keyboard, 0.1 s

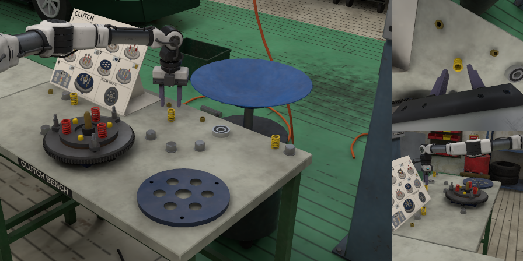R -74 756 1576, 0 100 0, 100 0 -8, 44. Base. Camera 820, 1 48 88, 100 -1 0

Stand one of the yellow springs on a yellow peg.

> f5
